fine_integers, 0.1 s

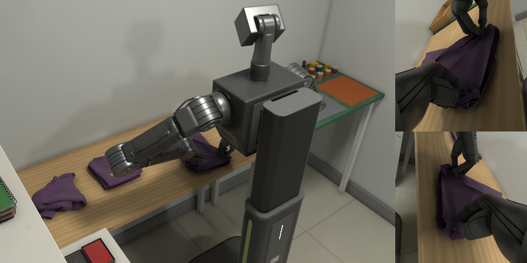R 240 -64 27, 0 0 -100, 68 73 0, 0, tips 12 43 100, 18 48 105, 3 48 105, -11 42 103, -23 43 92. L 266 89 17, 0 0 -100, -65 76 0, 0, tips 11 -55 94, 17 -36 102, 3 -37 101, -11 -39 102, -24 -40 91. Base. Camera -800 892 1181, 64 -49 -59, -59 -81 3
24016,-6379,2667,-11443,-29258,-38,0,1157,4321,10028,1795,4822,10543,276,4801,10508,-1090,4200,10262,-2277,4326,9207,26634,8948,1695,10858,-29438,-18,0,1102,-5534,9402,1735,-3603,10238,290,-3713,10149,-1081,-3855,10206,-2352,-3960,9141,0,0,0

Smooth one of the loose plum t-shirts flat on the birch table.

23919,-6787,2448,-11144,-29354,-28,0,1823,7061,8008,1667,2543,9401,407,3564,9887,-1090,4193,10262,-2267,4324,9208,26635,8930,1674,10857,-29439,-18,0,1728,-6861,8367,1581,-2117,9377,406,-3339,9878,-1080,-3847,10204,-2343,-3956,9141,5,-11,-2
